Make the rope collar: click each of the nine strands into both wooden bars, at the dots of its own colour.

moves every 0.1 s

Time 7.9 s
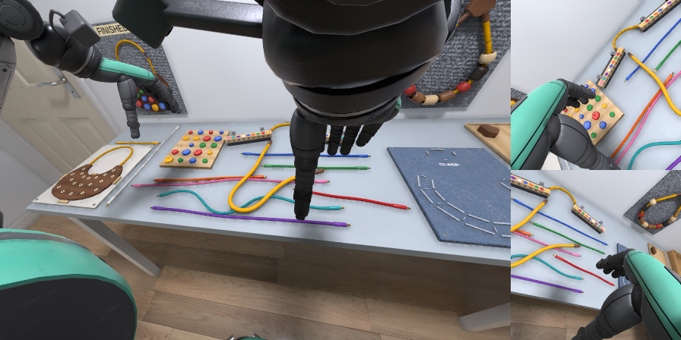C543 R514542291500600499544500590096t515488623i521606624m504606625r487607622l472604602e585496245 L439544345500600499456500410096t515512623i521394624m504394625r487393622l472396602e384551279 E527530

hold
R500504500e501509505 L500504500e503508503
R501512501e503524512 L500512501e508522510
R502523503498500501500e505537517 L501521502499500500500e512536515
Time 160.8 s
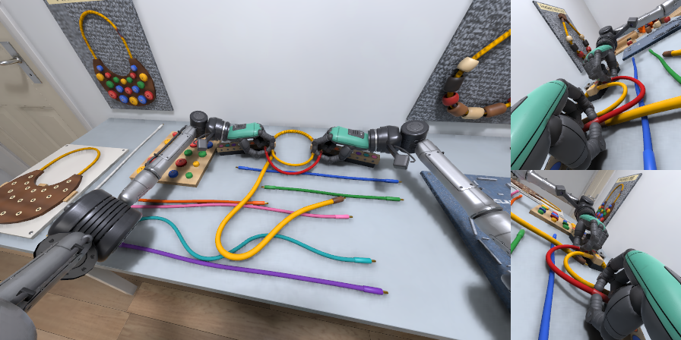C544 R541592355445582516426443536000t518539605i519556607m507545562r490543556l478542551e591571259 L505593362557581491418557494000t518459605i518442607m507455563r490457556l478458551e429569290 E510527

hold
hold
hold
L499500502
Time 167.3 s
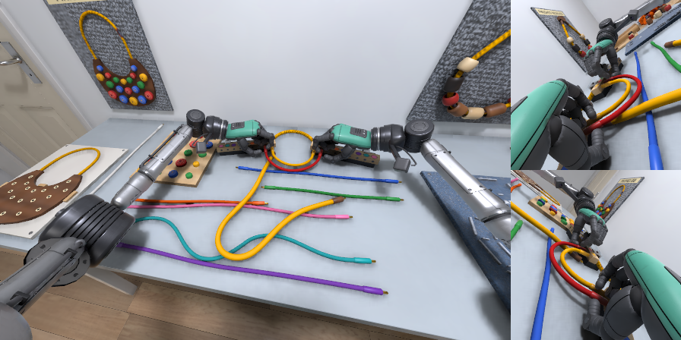C544 R543590355450583526424444532007t517531607i518563608m507543574r490541566l479539560e595571256 L503591363556583502417556498007t517468606i518438608m506456574r490460566l479461559e425570288 E510527

R505480481499503500500 L493480484499496501500e474500490
R506482478497506499500 L495482479497493503500
R509486478495511498500 L498486479496489505500
R512492480493514497500 L501492482495485506500
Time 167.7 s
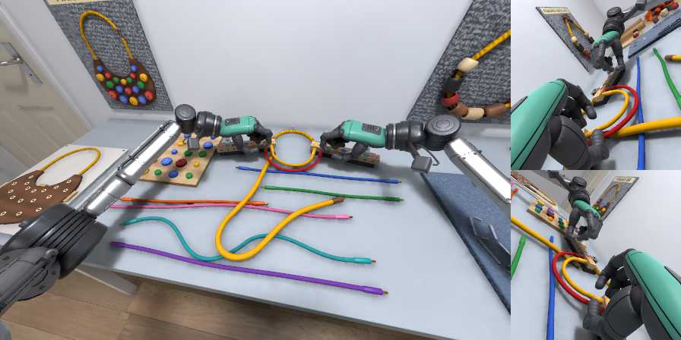C544 R545583348454584527426446540007t517532607i518562608m507543574r490540566l479539560e603571248 L501584356553585504416553488007t517468606i518438608m506456574r490460566l479461559e414570284 E510527

R514496482492516496500 L503495484494482506500
R514497483492516496500t500497500i500503500 L503497484494481506500t500503500i500497500
R514497484492517497500t499493501i499506500 L503497485494481506500t500507501i499494500
R515498484492517497500t500494501 L503497485494481506500t500506501
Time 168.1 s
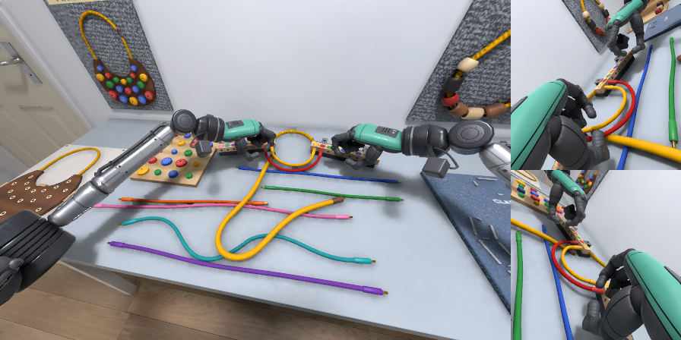C544 R551582341464590527435456562011t517529607i518565608m507543574r490540566l479539560e613566237 L502583350543590510418543463011t517471606i518435608m506456574r490460566l479461559e404567279 E510527

R515499483492517496500t500496500 L504498485494481506500t499503500
R514499483492517496500t500499499 L503499485494481506500
R514500484492518496500 L503501485493481506500
R514501484492518497500 L503501486493481507500
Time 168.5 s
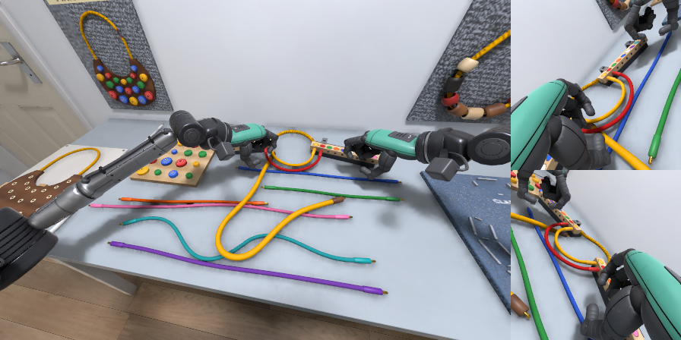C544 R558582334476594524450467580016t517525606i517568608m507543574r490540566l479539560e619559230 L502583344533594512427533440015t517474607i517432608m506456574r490460566l479461559e400564278 E510527

R514501484492517497500 L504502486494480507500
R514502484492517496500 L504501486494480507500
R514502485492517496500 L503502486494480506500
R514502485491518496500 L503501486494481506500
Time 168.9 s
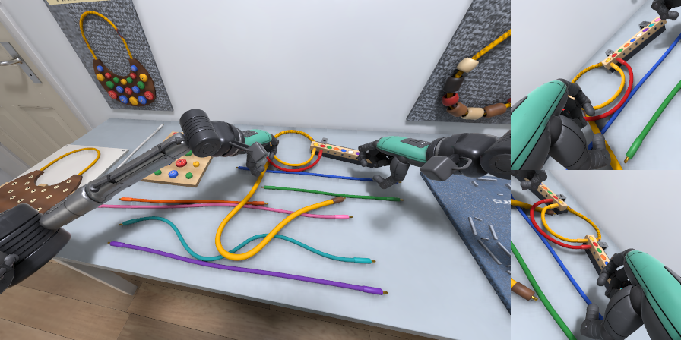C544 R564583327486597518470478593016t517525606i517568608m507543574r490540566l479539560e622555224 L503584338521597511444521420015t517474606i517432608m506456574r490460566l479461559e404565281 E510527

R514501484491518496500 L503501486494481507500
R514501484492517496500 L504502486494481507500
R514504484493517496500 L504505486494481507500
R514507484492516496500 L503508486494482507500
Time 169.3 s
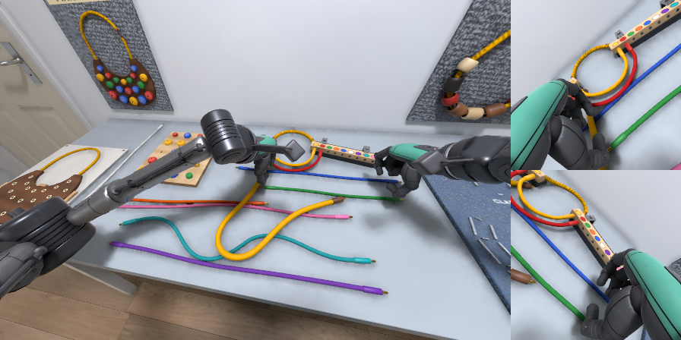C544 R570584321494599510492490599016t517525606i517568608m507543574r490540566l479539560e623552222 L504585332509599507466510406015t517474606i517432608m506456574r490460566l479461559e413567285 E510527

R514512485492515497500 L503512486494484506500
R512515487493513497500 L503515487495486506500
R509514490495510498500 L502514491497489504500
R505510493497506498500 L501510494498493503500
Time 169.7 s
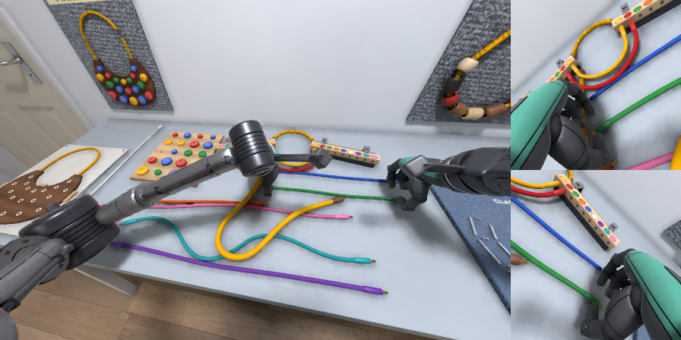C544 R575589315499600501511499599016t517525606i517568608m507543574r490540566l479539560e623552221 L505590327501600501485502401015t517474606i517432608m506456574r490460566l479461559e420569288 E510527

R503505496 L501505497
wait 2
L500500500500500500500
hold
R500501502500501500500t501505500i501495500e500498503 L500501501t501497500i500503500
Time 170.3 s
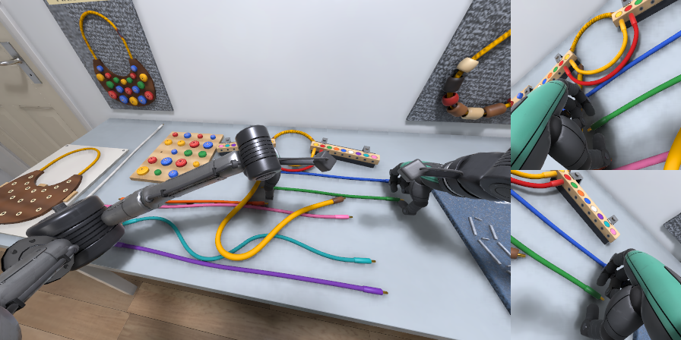C544 R576591314500600500513500599016t517525606i517568608m507543574r490540566l479539560e623552221 L505592327500600500488500401015t517474606i517432608m506456574r490460566l479461559e422570288 E510527

R500503505t500503499i500496498m500500499l500500499 L501503504t501496499i501504499m500500499r500500499
R500507508t500501500i500498500m499500500l500500499 L501506507500501500500t501498500i501502500m500500501r499500500e499498501
R500511509500501500500t499500500i500498500 L502510508t500499499i500502499m500501500
R500513507t500505498i501494498m500500498r500501498l500500499 L501513507500501500500t501494498i501507497m500500498r500500498l500499498
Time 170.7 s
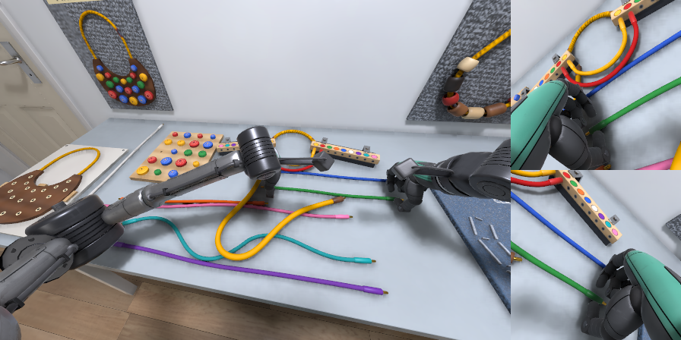C544 R576593317500600500514500599012t517528606i517565608m506543574r490540566l479539559e622553223 L506594329500600500487500401011t517471606i518434608m506456574r490460566l479461560e422569288 E510527

R500514504t500502500i500499500m500500501r500501500l500500501 L501514503t500498500i500502500m501500500r501500500l501500500
R500512501t501504499i501495498m500500499r500500499l501500500 L500512500t500497499i500504499m500500499r500500499l500500499
R500509500t500499501i499502501m500500502r500500501l500500501 L500509499t500502502i500498502m500500502r500500501l500500501
R500505499 L499506500t500502501i500498502
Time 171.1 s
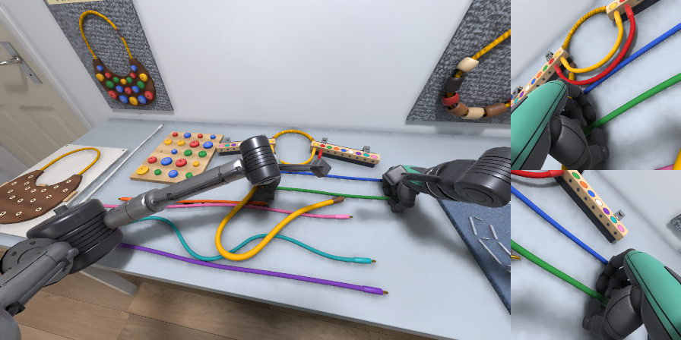C544 R576598318500600501515499599006t517532605i518561606m506543573r490540565l479539559e622555224 L506598330500600501487501401005t517468605i518438606m506457573r490460565l479461559e421571287 E510527

R500505499i499503502r500500501 Lr500500501
Rt500498502 Lt500503502i499497502
Rt500500502i500500502 Lt499500502i499500502
Rt500503502i500497502 Lt500498502i500503502
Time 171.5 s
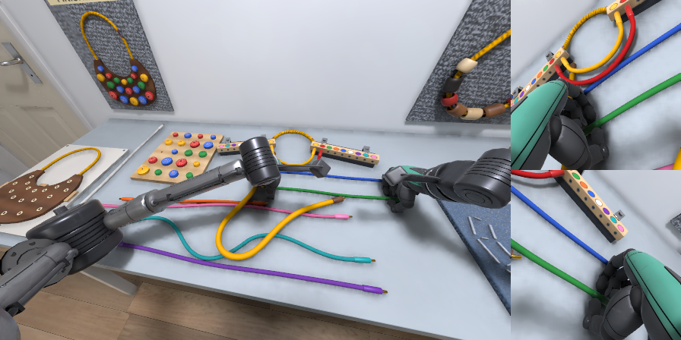C544 R576598319500600501515499599006t517532606i518562607m506543575r490540566l478539560e622555224 L506598330501600501487501401005t518467605i518438607m506457574r490460566l478461559e421571287 E510527

Rt500503501 Lt500497501
Rt500504501i500496501 Lt500497501i500504501
Rt500503500i500496500 Lt500497501i500504501
Ri500496501 Li500504501
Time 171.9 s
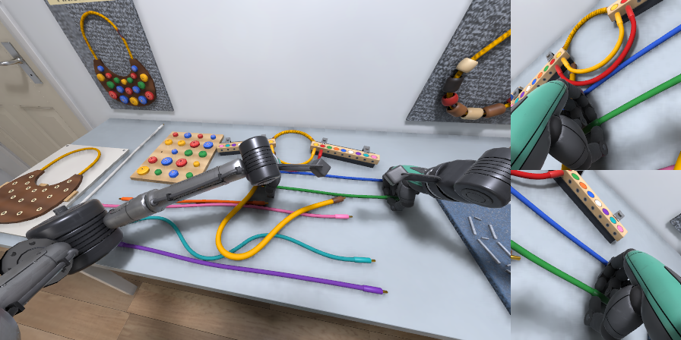C544 R576597319500600501515499599000t517536606i518559607m506543575r490540566l478539560e622555224 L506598330501600501487501401001t518465606i518441607m506457574r490460566l478461559e421571287 E510527

Rt500502500i500496501 Li500504501
Rt500499500i500499500m500500499 Lt500500499i500502499
Rt501505497i501494497m500500497r500500498l501500498 Lt500494497i501507497m500500497r500500498l501500498
Rt502510494i502490494r500500497 Lt501489494i502511494r500500497
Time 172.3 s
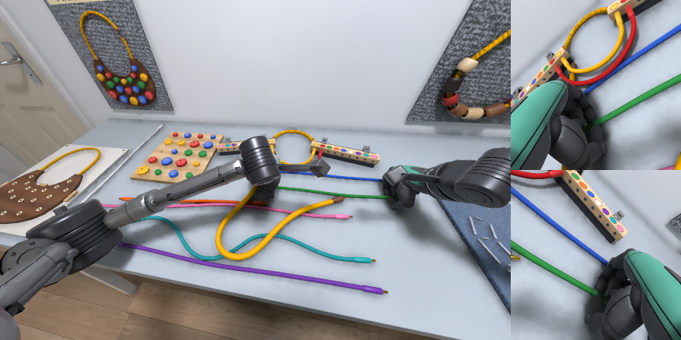C544 R576597319500600501515499599000t517536605i519557606m506543573r490540565l479539559e622555224 L506598330501600501487501401000t517463605i519443606m506457573r490460565l479461558e421571287 E510527

Rt502511494i502489495m500500497l501500497 Lt501488493i502512494m500500497l501500497
Rt501511494i502489495m500500497r500500497 Lm500500497r500500497
Rm500500497r500500497l501500497 Lt501489495m500500497r500500497l500500498
Rt501511495m500500497r500500497 Li497510495m500500497l500500498
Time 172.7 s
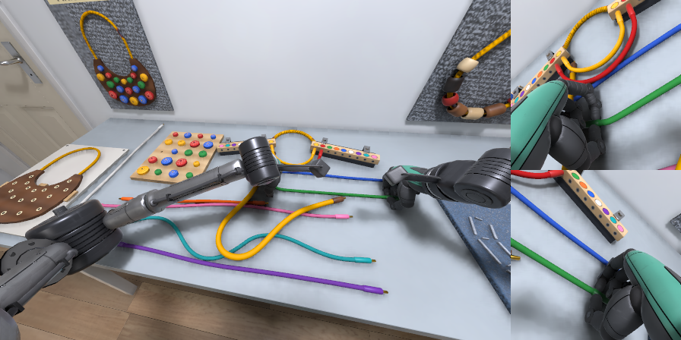C544 R576597319500600501515499599000t518538604i519557606m506543569r490540561l479539555e622555224 L506598330500600501487501401000t516462604i525445605m506457569r490460561l479461556e421571287 E510527

Ri502488495m500500497r500500497l500500498 Li496509496m500500497r500500497l500500498
Rm500500497r500500497l500500498
Lm500500497r500499497l500499498
Rt501511494i499488494m500500497r500501498l500501498 Li501511495m500500497l500499498
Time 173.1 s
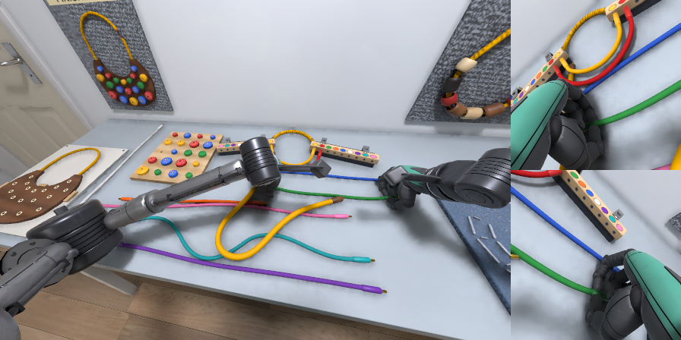C544 R576597319500600501515499599000t518538605i523556606m506543566r491540558l479539553e622555224 L506598330501600501487501401000t515463604i519444606m507457566r490460558l479460553e421571287 E510527

hold
Lt504488494m500499498r500499498l500499498
Rm500501499r499501499l500501499
hold
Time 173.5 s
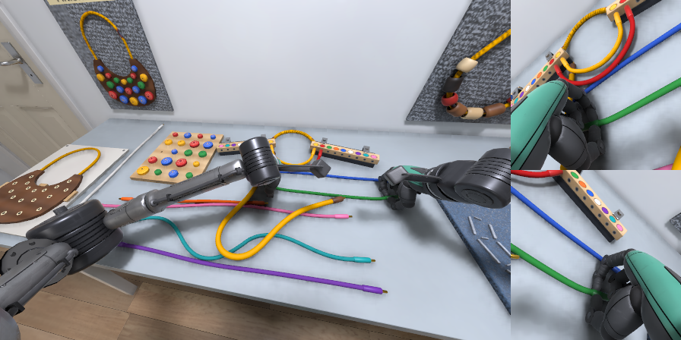C544 R576597318500600501515499599000t517538605i522556606m506544563r490541557l478541552e622555224 L506598330501600501487501401000t516463604i520444606m506456563r490459556l478459551e421571287 E510527

R499504499t502516491i499485491r499501499l500501499 L499505500t504484491i502515491r499498500
R499502500t504522486i501480486m500501500r500502499 L499502500t505478486i504520486
R499497500t504522485i501479485 L499497500
R499488501499499500500 L499488501t505478486r500499499
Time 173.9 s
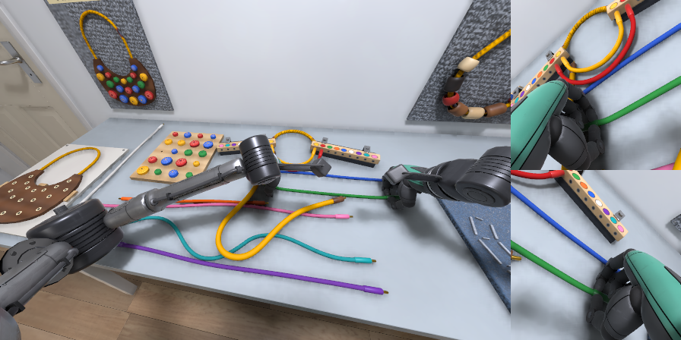C544 R576597318500600500515500599000t517538605i519556607m506545563r490543556l478541551e622555223 L506597330500600500487500401000t515462604i519445606m507456563r490457557l478459551e421571287 E510527

R497477503500498501500t504522485i504478484m500500499 L499477503500502499500i505521485
R492466506502497501500 L498466505501504498500
R487461510502495502500 L496462508501506498500e495483507
R483460513503491503500t505523484i505477483 L496461511502508497500t506477484i505522484
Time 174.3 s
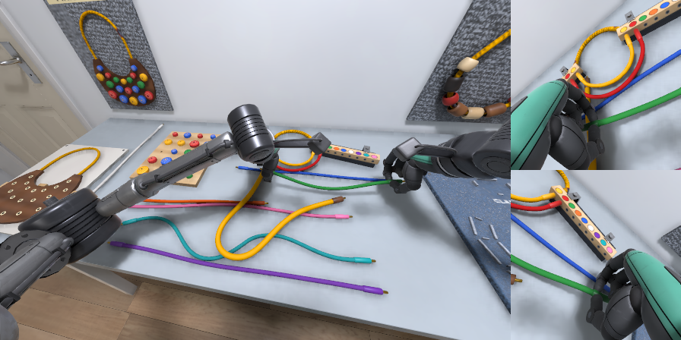C544 R572583321498600502509498600000t517538605i519556608m506545562r490543556l478541551e621554227 L505584332502600502481502402000t515462605i519445607m507456563r490457556l478459551e421567289 E510527

R483466515504489503500 L495466513503510495500
R484477513506486504500 L496477512504514494500
R486487512507484505500 L496487510505516493500
R488495510507482506500 L496495509505518493500
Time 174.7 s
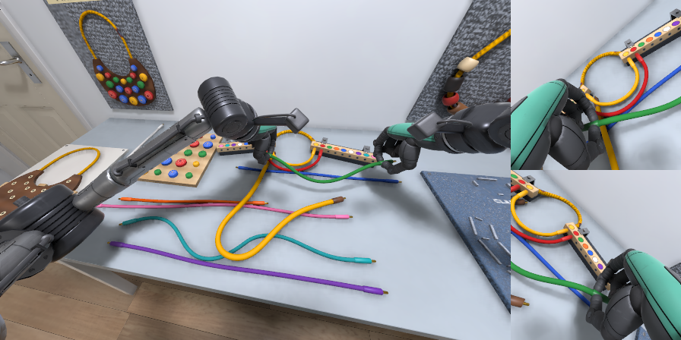C544 R566574327491599509489490599000t517538605i519556608m506545562r490543556l478541551e620554231 L504575337511599506463510408000t515462605i519445607m507456563r490457556l478459551e415563288 E510527

R488499511507482506500 L497499509505518492500
R488501510508482506500 L497501510505518492500
R488501510508482506500 L497501510505518491500
R489500510508481506500 L496500510506519491500
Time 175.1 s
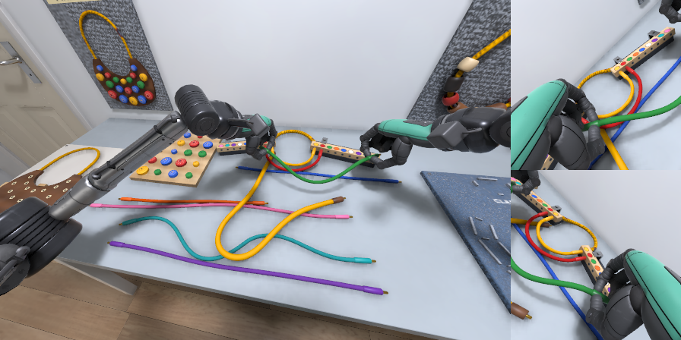C544 R560574331480597516466478591000t517538605i519556608m506545562r490543556l478541551e619556231 L503575341524597508442521421000t515462605i519445607m507456563r490457556l478459551e407565283 E510527

R488501511508481506500 L497501509505519492500
R488500511508481506500 L497500509505519492500
R488500511507482506500 L497500509505519492500
R488501511507481506500e490511513 L496500510506519492500
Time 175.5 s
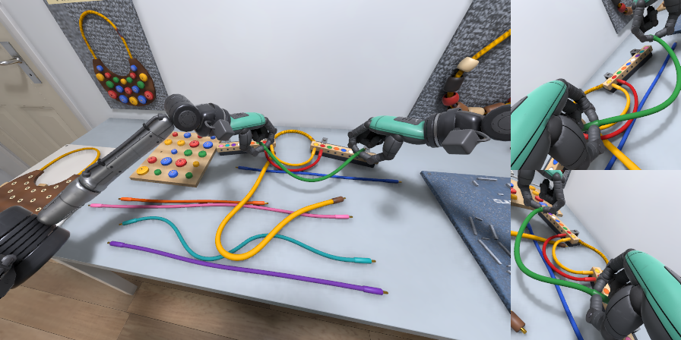C544 R555574336467593518446466577000t517538605i519556608m506545562r490543556l478541551e616560234 L503575345537593507427534441000t515462605i519445607m507456563r490457556l478459551e403566280 E510527

R487503511508481506500 L496502510506519492500
R487505512508481506500 L497505511506519491500
R485510512508481506500 L497510511505519491500
R484516514508481506500 L497516512505519492500
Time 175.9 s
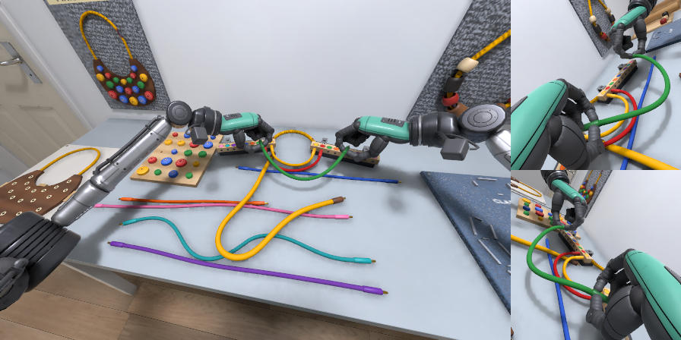C544 R549577341455587518432453556000t517538605i519556608m506545562r490543556l478541551e610566242 L502578349549587503419546464000t515462605i519445607m507456563r490457556l478459551e406569280 E510527

R484522515507482505500 L496522513505518493500
R486524516507484505500 L496524514505516493500
R489522516506487504500 L497522515505513494500
R494518514504492502500 L498518514503509496500
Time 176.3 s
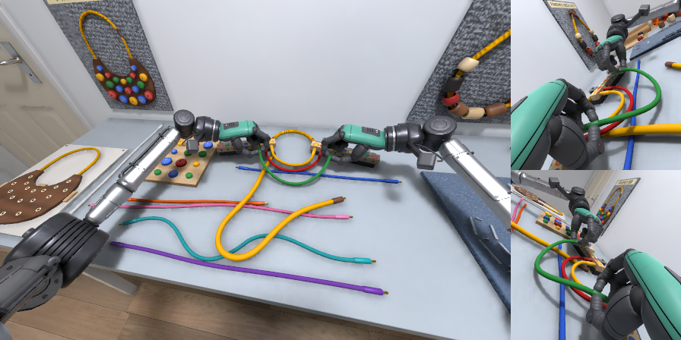C544 R544586347445582515426444537000t517538605i519556608m506545562r490543556l478541551e599572251 L501587355557582497418555484000t515462605i519445607m507456563r490457556l478459551e415574282 E510527

R499513512502496501500 L499513513502505498500
R502508509501498500500 L499508510
R502505506 L499505506
hold
